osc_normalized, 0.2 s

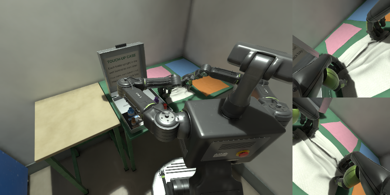R 556 -57 815, 1 1 -100, 83 55 1, 37, tips 15 20 124, 21 71 125, 4 72 125, -12 71 122, -28 74 109. L 482 111 814, 1 0 -100, -95 -30 -1, 31, tips 15 -25 123, 21 -71 125, 4 -72 124, -13 -69 121, -28 -71 110. Base. Camera -275 319 1497, 73 -6 -68, -9 -100 -1

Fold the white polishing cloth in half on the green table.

[0.002, 0.001, -0.002, 0.000, 0.000, 0.000, 0.30, -0.001, 0.012, 0.000, 0.000, 0.000, 0.000, -0.006, 0.009, 0.000, 0.000, -0.032, 0.000, 0.006, -0.032, 0.000, 0.002, 0.001, -0.001, 0.000, 0.000, 0.000, 0.58, 0.001, -0.012, 0.001, 0.001, 0.008, 0.000, 0.000, 0.006, 0.002, 0.000, 0.010, 0.000, 0.000, 0.000, 0.000, 0.000, 0.000, 0.000]
